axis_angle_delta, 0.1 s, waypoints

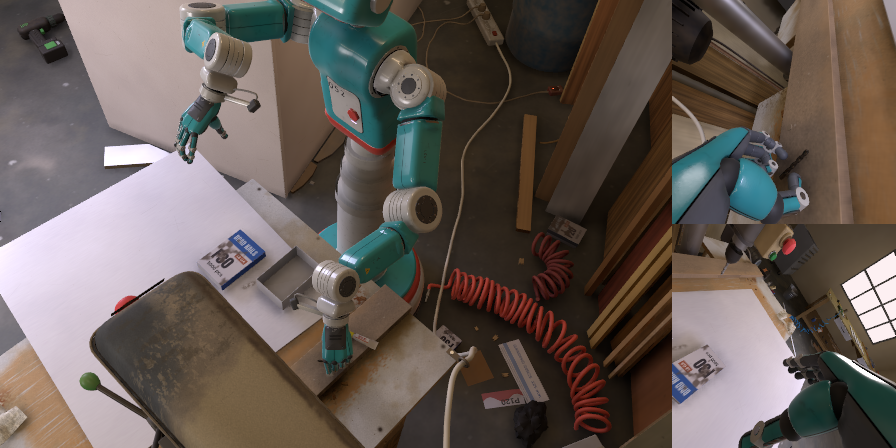R 415 -15 258, 0 0 -100, 100 0 0, 63, tips 10 -8 81, 14 69 82, 3 70 83, -8 70 80, -19 69 68. L 465 338 20, -1 0 -100, -69 -72 0, 9, tips 11 -18 72, 11 -44 73, 4 -29 49, -7 -26 44, -15 -26 39. Camera 772 647 1038, -42 -41 -81, -71 70 1

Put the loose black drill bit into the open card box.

right position: 0.1 0.0 0.0; rotation: 0.75 -0.65 0.11 0.1
left position: 0.0 0.0 -0.5; rotation: -0.27 -0.87 0.41 0.7; gripper: 0.7; thumb: 0.0 -0.3 0.0; index: 0.0 0.2 0.0; middle: 0.0 0.0 0.0; ring: 0.0 0.0 0.0; little: 0.0 0.0 0.0
